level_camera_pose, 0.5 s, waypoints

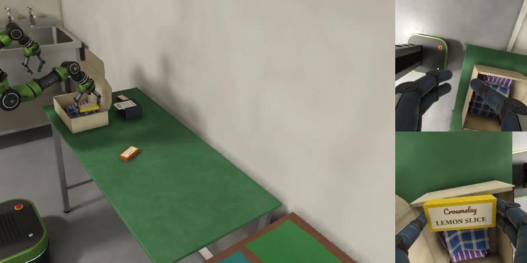R -510 933 1713, 0 100 0, -86 0 -51, 94, tips 0 -56 146, 12 55 147, -12 55 147. L -833 817 1866, -1 100 -1, 75 1 66, 27, tips 0 22 145, 12 -22 146, -12 -22 147. Base. Camera 1071, 4 52 85, 100 -9 0
R372733678500600500414500449094t500500500i500500500m500500500 L292704717499600499575501566027t500500500i500500500m500500500 B500500500

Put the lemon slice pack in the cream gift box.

R366747688500600500416500446079t500514501i500488501m500488501 L292704716499600499575501566027t500501500m500499500
